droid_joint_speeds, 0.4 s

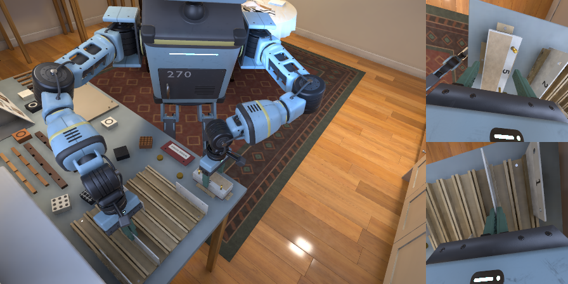R joints 117 31 -114 68 -75 50 -11, 662 -205 48, 24 24 -94, 70 -71 0, 2. L joints 113 20 -104 98 86 -75 -57, 471 56 45, 1 0 -100, 70 -72 1, 73. Torso joints 423. Base. Camera 993 -70 767, -69 14 -71, 12 99 8

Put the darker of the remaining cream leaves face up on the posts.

[0.07, 0.03, 0.05, 0.03, 0.07, 0.12, -0.01, 1.00, 0.06, 0.06, 0.07, 0.10, 0.00, 0.00, 0.04, 0.34, 0.000, 0.000, 0.000, 0.000]
